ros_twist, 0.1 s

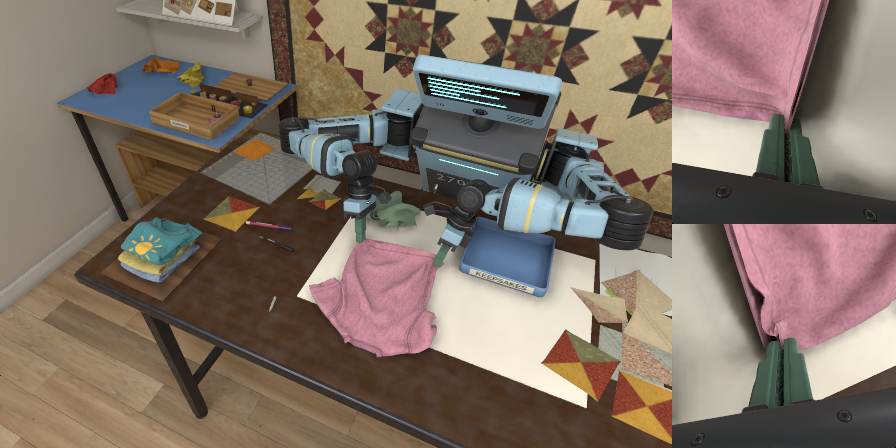R 448 -208 32, 31 19 -93, 95 -3 31, 3. L 439 17 34, 28 -19 -94, -96 -3 -28, 3. Base. Camera 1265 152 900, -65 -35 -68, -46 89 -1

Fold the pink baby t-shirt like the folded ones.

right_twist: {linear: {x: -0.005, y: -0.002, z: -0.007}, angular: {x: 0.00, y: 0.00, z: 0.00}}
right_gripper: {position: 0.006}
left_twist: {linear: {x: -0.005, y: 0.001, z: -0.006}, angular: {x: 0.00, y: 0.00, z: 0.00}}
left_gripper: {position: 0.000}
cmd_vel: {linear: {x: 0.000, y: 0.000}, angular: {z: 0.00}}
